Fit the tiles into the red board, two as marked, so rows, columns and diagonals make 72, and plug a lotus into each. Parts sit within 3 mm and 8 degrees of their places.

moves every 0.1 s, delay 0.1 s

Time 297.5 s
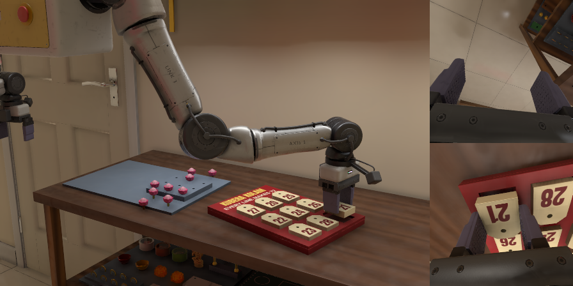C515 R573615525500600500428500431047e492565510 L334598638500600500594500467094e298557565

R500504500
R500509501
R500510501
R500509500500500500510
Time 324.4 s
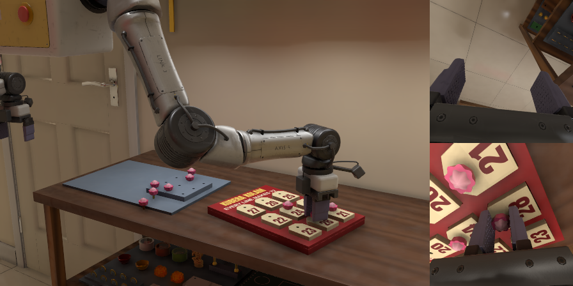C515 R558617516501600500536499407023e484559482 L334598638500600500594500467094e298557565

R499501500500500501510
R499500500500500501508
R500499500500500500500
hold
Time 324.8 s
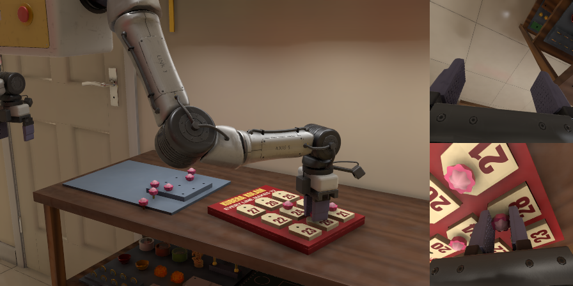C515 R558617516500600500536500407029e484559482 L334598638500600500594500467094e298557565

hold
hold
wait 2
R499487500
R496476504500500500505
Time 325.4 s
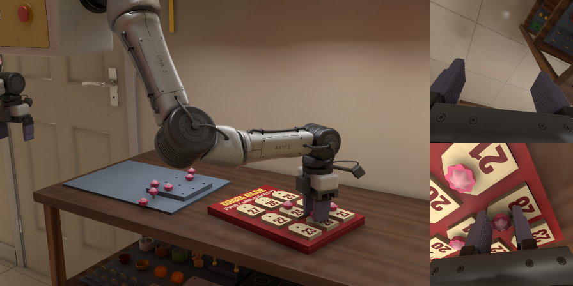C515 R557614516500600500536500407031e484558481 L334598638500600500594500467094e298557565

R484478516500499500500
R471487530500497500500
R463495536500497501500
R462499537500497501500
